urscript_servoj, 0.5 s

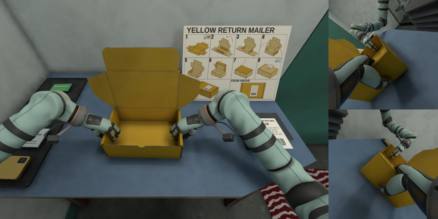R joints 46 30 -22 103 106 -100 -9, 478 -57 826, 0 15 -99, 2 99 15, 5, tips 13 37 102, 18 54 104, 3 54 104. L joints 42 58 -26 105 123 -84 -27, 473 182 830, 1 -16 -99, -4 99 -16, 4, tips 13 -27 104, 19 -43 105, 4 -45 104. Torso joints 172. Base. Head 0 35. Camera 196 2 1285, 67 0 -74, 0 -100 0
servoj([0.7982, 0.5174, -0.3794, 1.8035, 1.8476, -1.7457, -0.1489]) # right
rq_move(240) # right
set_thumb([0.013, 0.037, 0.102]) # right
set_index([0.018, 0.054, 0.104]) # right
set_middle([0.003, 0.054, 0.104]) # right
servoj([0.7313, 1.0046, -0.4483, 1.8351, 2.1530, -1.4577, -0.4670]) # left
rq_move(241) # left
set_thumb([0.013, -0.027, 0.104]) # left
set_index([0.019, -0.043, 0.105]) # left
set_middle([0.004, -0.045, 0.104]) # left
set_torso([0.172])
set_base([0.000, 0.000, 0.0000])
set_head([0.0017, 0.6122])

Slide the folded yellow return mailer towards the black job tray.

servoj([0.7970, 0.5176, -0.3782, 1.8044, 1.8476, -1.7450, -0.1499]) # right
rq_move(255) # right
set_thumb([0.014, 0.047, 0.098]) # right
set_index([0.017, 0.046, 0.102]) # right
set_middle([0.003, 0.047, 0.101]) # right
servoj([0.7304, 1.0051, -0.4475, 1.8347, 2.1546, -1.4584, -0.4688]) # left
rq_move(255) # left
set_thumb([0.016, -0.044, 0.098]) # left
set_index([0.016, -0.028, 0.097]) # left
set_middle([0.004, -0.041, 0.102]) # left
set_base([0.009, -0.001, 0.0000])
